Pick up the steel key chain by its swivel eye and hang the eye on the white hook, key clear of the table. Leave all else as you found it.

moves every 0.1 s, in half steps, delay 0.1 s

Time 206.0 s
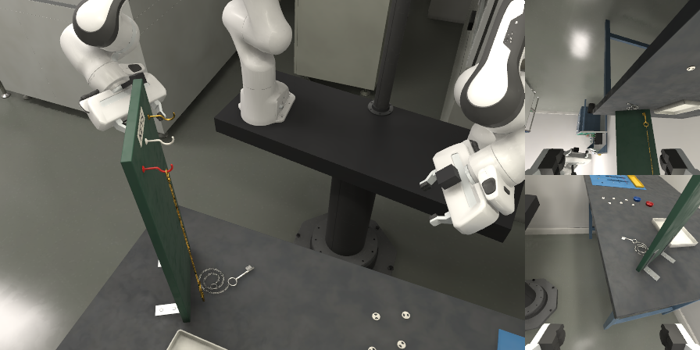C547 R427667452562553442441484421080e477582547 L580679396430571503494498400080e649586492

hold
L494502499496504500500
L482504496490508499500
L463510492480518498500
L441514489468530494500
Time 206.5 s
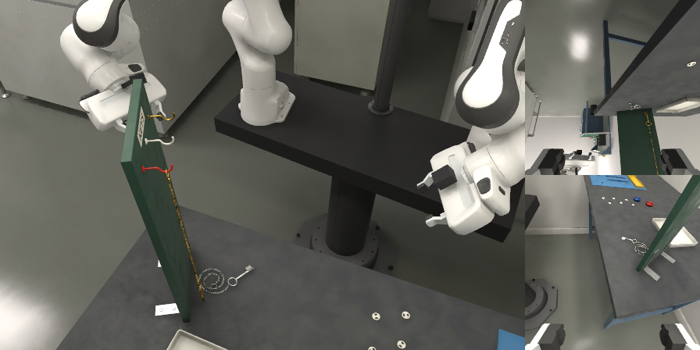C547 R427667452562553442441484421080e477582547 L577680395431572502489492401080e648585491

L421518485457540493500
L409522482451546492500
L404524481449550490500
L402524481447552490500
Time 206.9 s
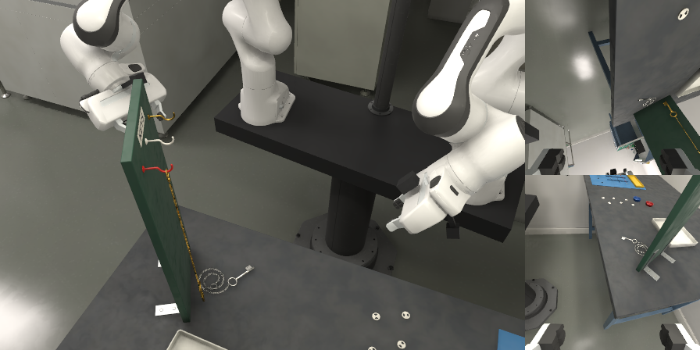C547 R427667452562553442441484421080e477582547 L560684391435576499457463417080e642581477

L400524481447552490500
L402524481449552488500
L402524481451554486500
L402522479451554486485
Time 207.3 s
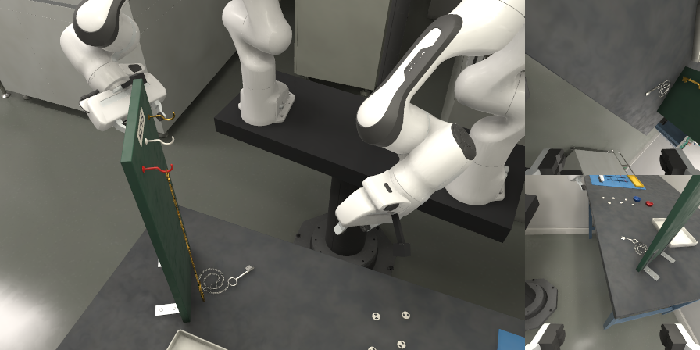C547 R427667452562553442441484421080e477582547 L538689387441581494427444462080e630582458

L400524479453554487500
L400522481453556487470
L400522479453556487500
L400522479455556485460
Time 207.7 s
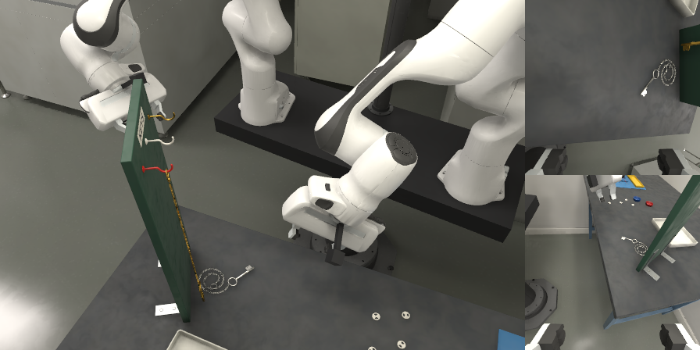C547 R427667452562553442441484421080e477582547 L516695382448585489415450517065e618588441

L400522481458558483500
L402522481458560483485
L402522479460560483500
L402524479462560482500
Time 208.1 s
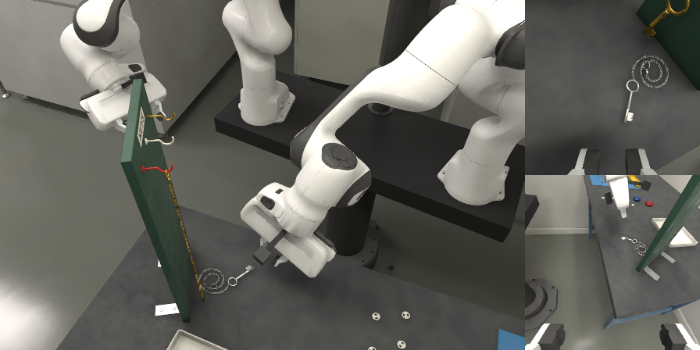C547 R427667452562553442441484421080e477582547 L497699378454587485426472561021e603598434

L409522482464556482500
L421518483468548484500
L439512485477536487500
L461508490485524492500
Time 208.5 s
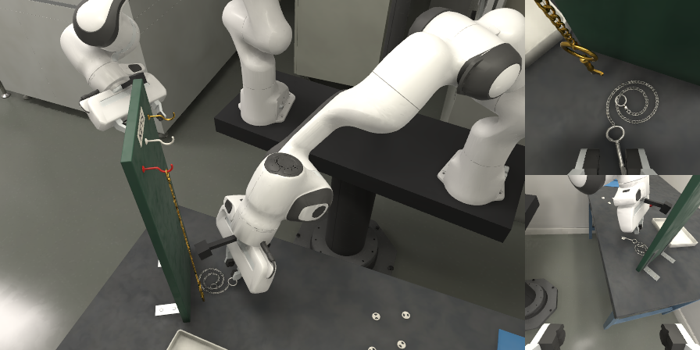C547 R427667452562553442441484421080e477582547 L477704374460589480458501591021e589611431

L481502494490514497500
L492500499
hold
hold
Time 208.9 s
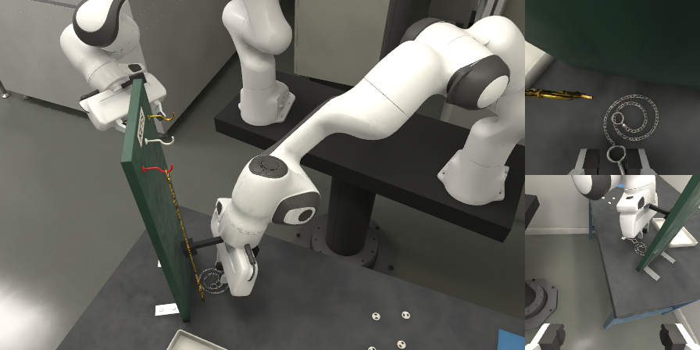C547 R427667452562553442441484421080e477582547 L471705373461590478470510595021e586616430

hold
L500498498
hold
L500498498
L500498498
hold
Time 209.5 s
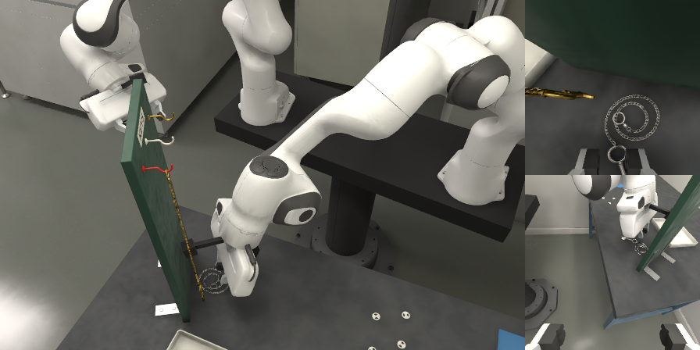C547 R427667452562553442441484421080e477582547 L471705373461590478469510595021e586616430

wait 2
L496506500
L488514499
L480528498
L474536497500500498500
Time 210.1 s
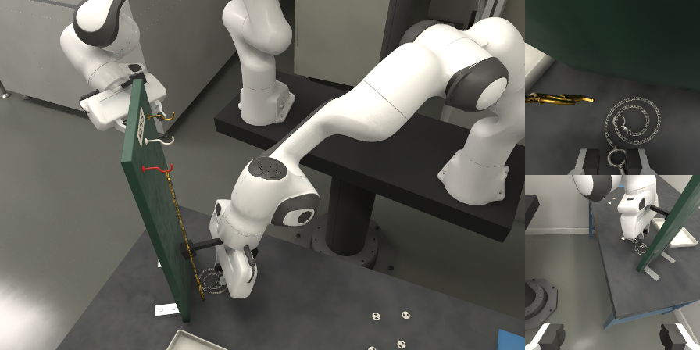C547 R427667452562553442441484421080e477582547 L470706372461590478469510595021e585618429

L474536495
L478530496500500498500
L488524499
L494518501
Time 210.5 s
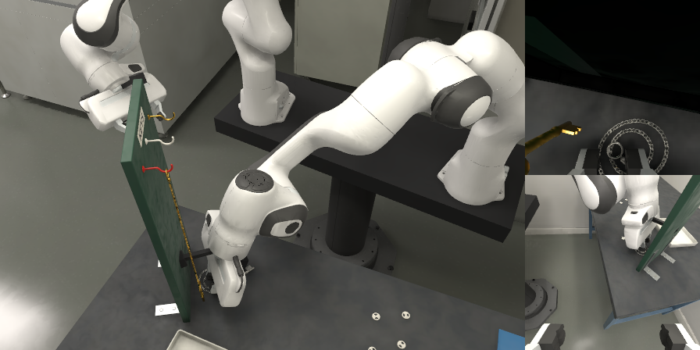C547 R427667452562553442441484421080e477582547 L464714371463590479469510595021e580626428

L498510500500500502500
hold
hold
hold
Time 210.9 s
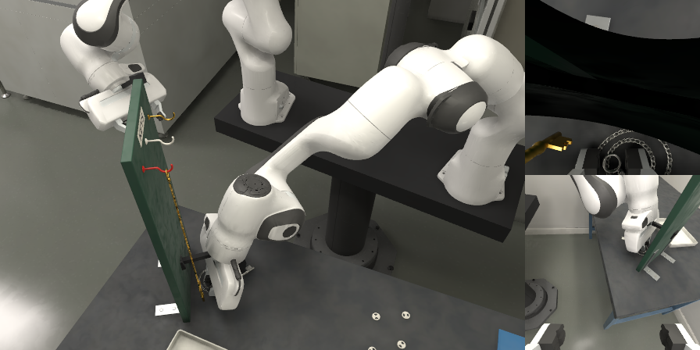C547 R427667452562553442441484421080e477582547 L464716371462590479469509595021e580628428

L502502498500500500493
hold
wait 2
L500502500500500500495
hold
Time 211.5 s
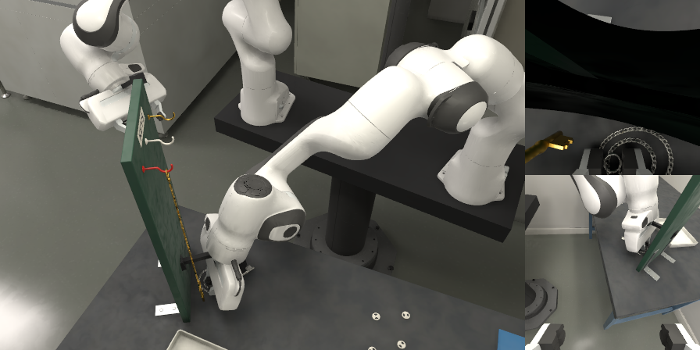C547 R427667452562553442441484421080e477582547 L464716371462590479469509595016e580628428

L500502500500500500495
L500498500
L500494500
L500486500
L500480500
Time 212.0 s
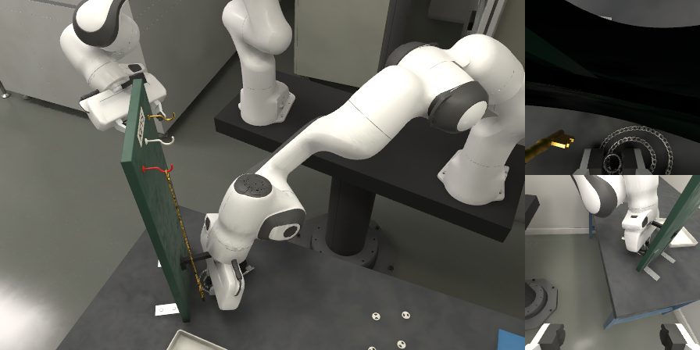C547 R427667452562553442441484421080e477582547 L464715371462590479469509595015e580628428

L500486500
hold
hold
hold
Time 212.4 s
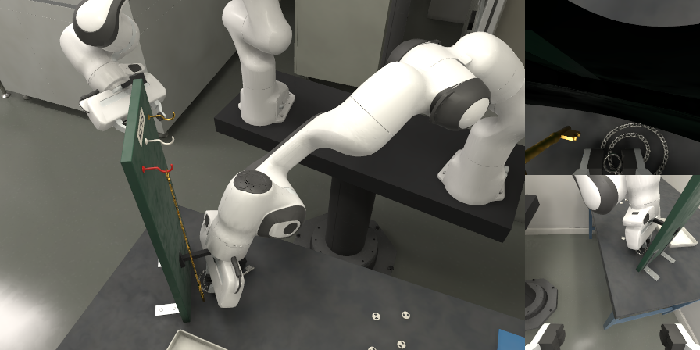C547 R427667452562553442441484421080e477582547 L464713371462590479469509595015e580626428

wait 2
L500500502
L498500504
L498500502
hold
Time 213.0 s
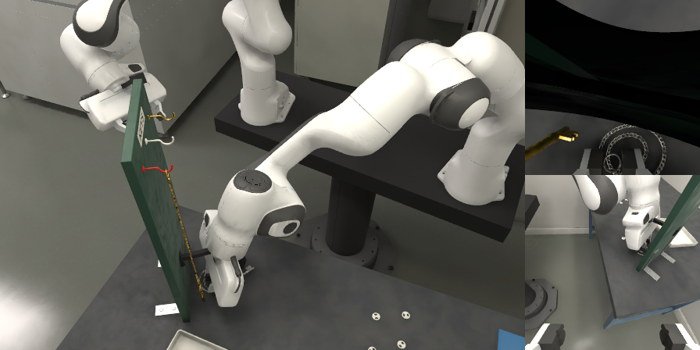C547 R427667452562553442441484421080e477582547 L464713372462590479469509595015e580626428

hold
hold
L510482503
L522458504
L532424506500500504500
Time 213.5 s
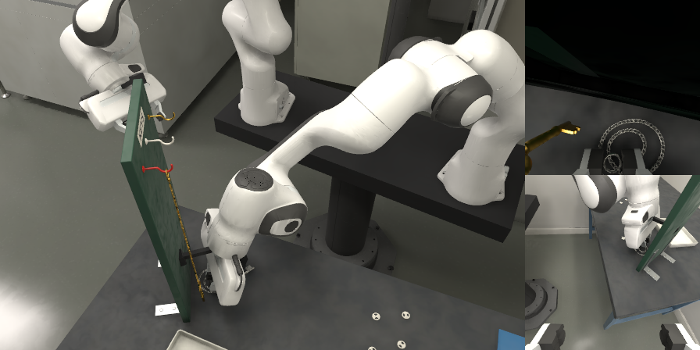C547 R427667452562553443441484421080e477582547 L465712372462590479469509595015e581625428

L540408504499500506500
L542396499499502510500
L541392495499502512500
L534390486498500514500
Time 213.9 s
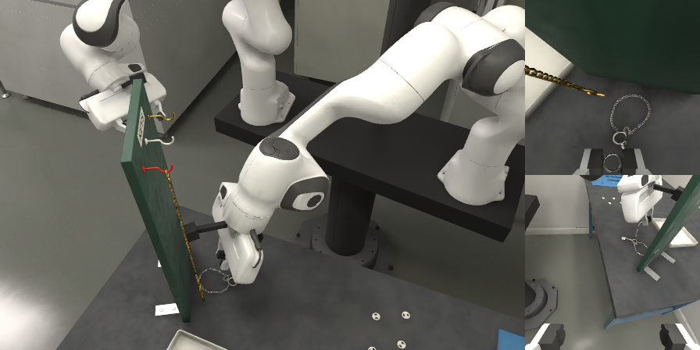C547 R427667452562553443441484421080e477582547 L474690372456587478470509595015e591609431

L524386481498502514500
L513386475500502514500
L505386472498502516500
L495390473498502518500
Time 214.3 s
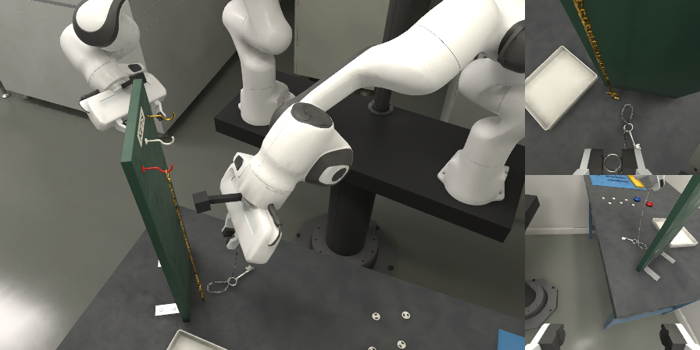C547 R427667452562553443441484421080e477582547 L478668369447582477470507595015e603599433

L491396475498502516500
L486404480498500516500
L485410488498500518500
L490418503496502518500
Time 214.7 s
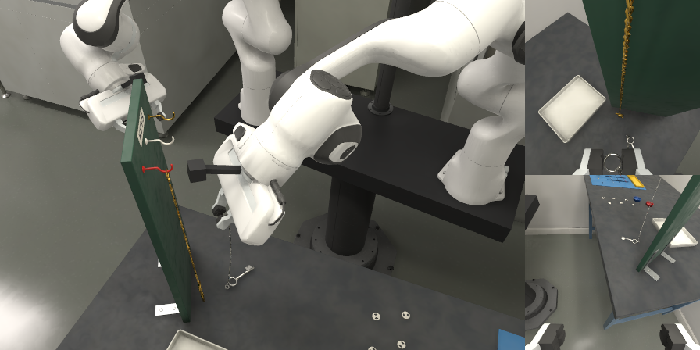C547 R427667452562553442441484421080e477582547 L476642363436573476470504595015e607596434

L496424514496502516500
L505430527498502516500
L510436537498502516500
L511444544496502516500
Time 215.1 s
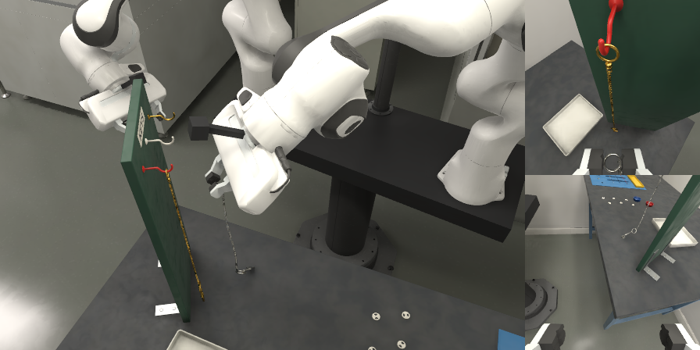C547 R427667452562553443441484421080e477582547 L476626367427564476471503596015e611593437

L507448545496502516500
L498454536498502516500
L489456525498502514500
L476462513499502512500
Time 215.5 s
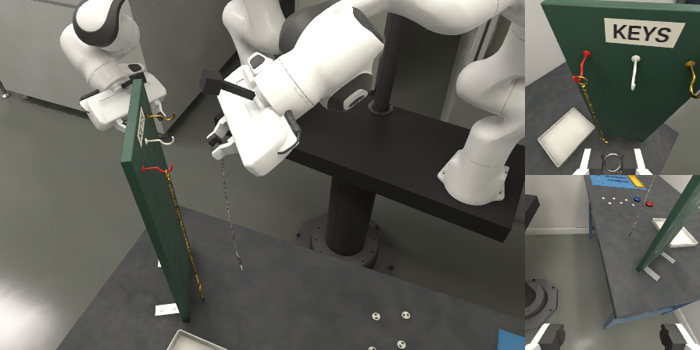C547 R427667452562553442441484421080e477582547 L477614376419554476472501596015e616588443

L471464507499502512500
L474474499499500510500
L480482496499500506500
hold
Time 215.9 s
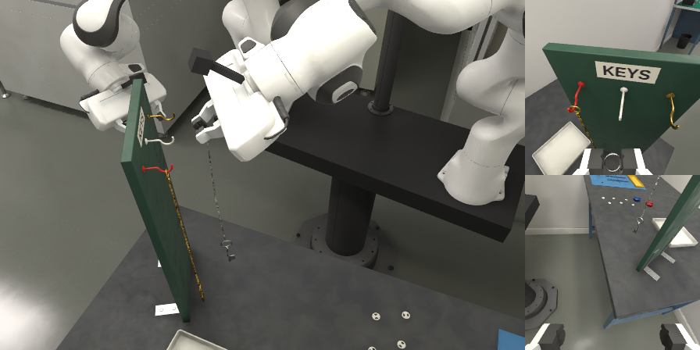C547 R427667452562553442441484421080e477582547 L471608377415548476473500596015e614590442

L496498500
hold
hold
hold
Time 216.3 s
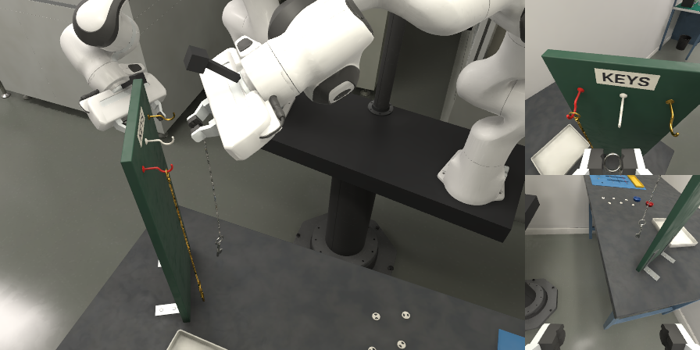C547 R427667452562553442441484421080e477582547 L470607377415547476473500596015e613590441

hold
hold
hold
hold
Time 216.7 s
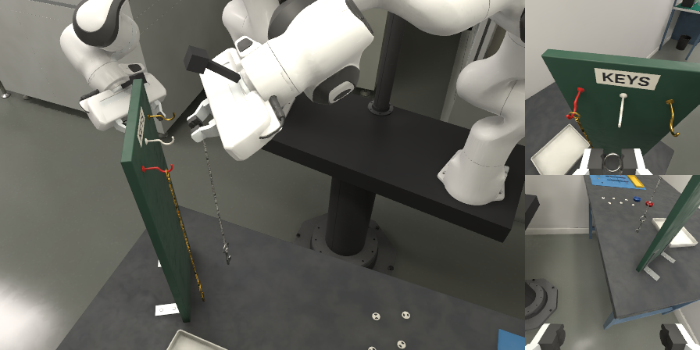C547 R427667452562553442441484421080e477582547 L470607377415547476473500596015e613590441

hold
hold
hold
hold
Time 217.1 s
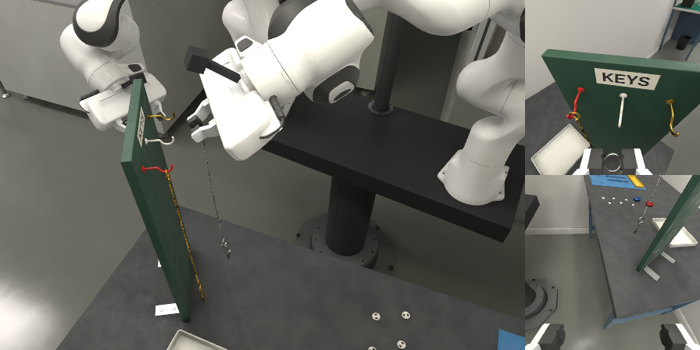C547 R427667452562553442441484421080e477582547 L470607377415547476473500596015e613590441

hold
hold
hold
hold
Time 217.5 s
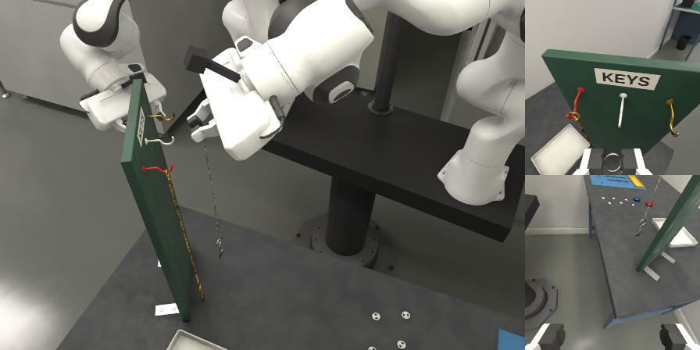C547 R427667452562553442441484421080e477582547 L470607377415547476473500596015e613590441

hold
hold
hold
hold
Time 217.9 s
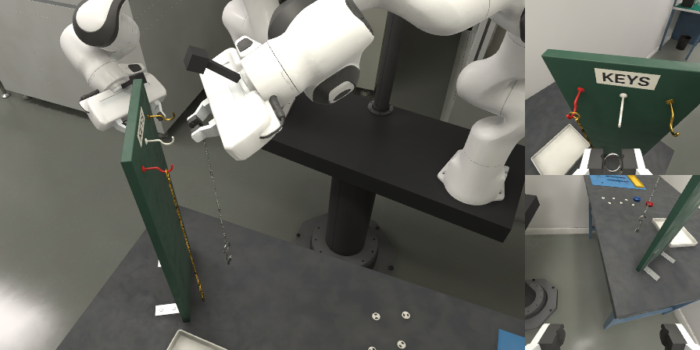C547 R427667452562553442441484421080e477582547 L470607377415547476473500596015e613590441

hold
hold
hold
hold
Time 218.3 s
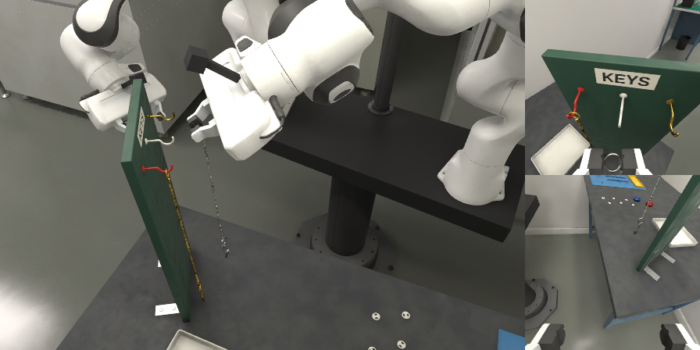C547 R427667452562553442441484421080e477582547 L470607377415547476473500596015e613590441

hold
hold
hold
hold
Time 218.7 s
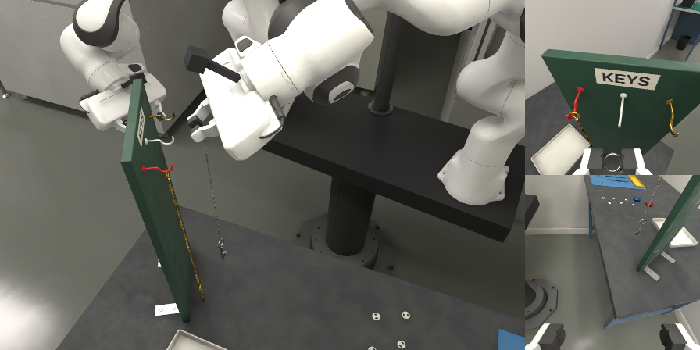C547 R427667452562553442441484421080e477582547 L470607377415547476473500596015e613590441

hold
hold
hold
hold
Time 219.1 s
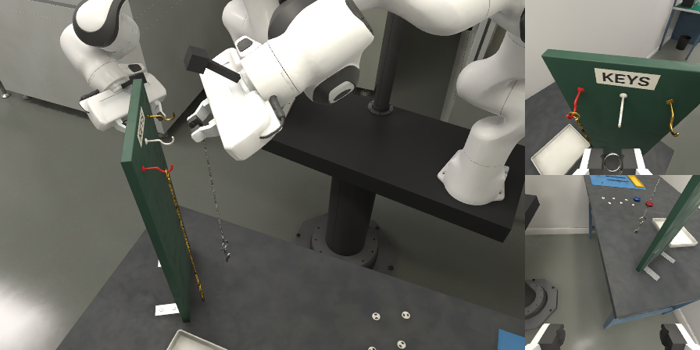C547 R427667452562553442441484421080e477582547 L470607377415547476473500596015e613590441

hold
hold
hold
hold
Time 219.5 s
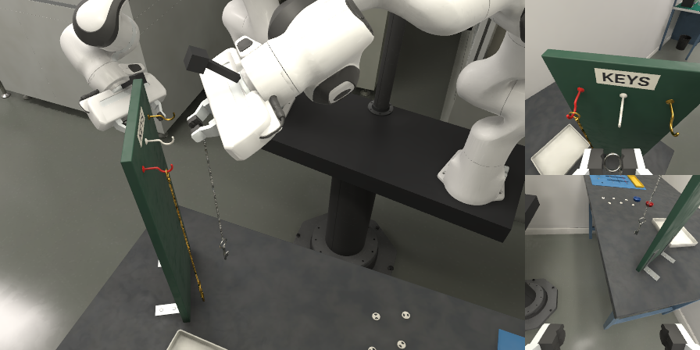C547 R427667452562553442441484421080e477582547 L470607377415547476473500596015e613590441

hold
L496500500
L492500499
L486502500
L480502500
